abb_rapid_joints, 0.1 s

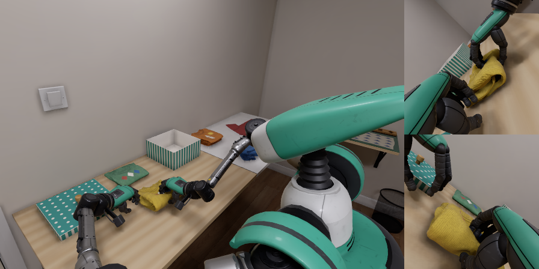R joints 111 21 -119 109 18 -77 114, 595 1 29, 49 0 -87, 87 -1 49, 37, tips 15 21 124, 21 73 125, 4 74 125, -13 74 122, -27 76 110. L joints 89 46 -83 70 141 -52 -85, 643 137 44, 20 -38 -90, -12 90 -41, 21, tips 15 -28 124, 21 -65 125, 4 -65 125, -12 -65 122, -28 -67 109. Torso joints 153. Base. Camera 52 498 648, 55 -73 -41, -79 -61 5
T_ROB_R: MoveAbsJ [111.5,20.8,-119.2,108.6,18.4,-76.8,114.4], vmax, fine, tool0;
T_ROB_R: g_MoveTo 37.3;
T_ROB_R: Set_thumb [15.2,21.2,123.8];
T_ROB_R: Set_index [20.9,73.4,124.9];
T_ROB_R: Set_middle [3.8,73.7,125.1];
T_ROB_R: Set_ring [-12.7,73.6,121.9];
T_ROB_R: Set_little [-27.5,76.2,109.6];
T_ROB_L: MoveAbsJ [89.0,46.4,-82.6,70.3,140.8,-52.4,-84.9], vmax, fine, tool0;
T_ROB_L: g_MoveTo 21.5;
T_ROB_L: Set_thumb [14.8,-28.5,124.4];
T_ROB_L: Set_index [20.7,-64.5,125.4];
T_ROB_L: Set_middle [3.9,-65.4,125.3];
T_ROB_L: Set_ring [-12.0,-64.8,122.0];
T_ROB_L: Set_little [-27.8,-66.8,109.2];
Set_torso [152.6];
Set_base [0.0,0.0,0.0];

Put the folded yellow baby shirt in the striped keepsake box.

T_ROB_R: MoveAbsJ [111.8,21.4,-117.6,107.5,23.2,-74.2,111.4], vmax, fine, tool0;
T_ROB_R: g_MoveTo 40.7;
T_ROB_R: Set_thumb [15.2,18.8,124.0];
T_ROB_R: Set_index [20.8,75.0,125.2];
T_ROB_R: Set_middle [3.8,73.7,124.9];
T_ROB_R: Set_ring [-12.6,75.0,121.9];
T_ROB_R: Set_little [-27.5,77.5,109.5];
T_ROB_L: g_MoveTo 21.6;
T_ROB_L: Set_thumb [15.5,-28.2,124.4];
T_ROB_L: Set_middle [4.3,-65.5,125.3];
T_ROB_L: Set_ring [-12.0,-64.9,121.9];
T_ROB_L: Set_little [-27.8,-66.8,109.1];
Set_base [0.0,0.2,0.0];
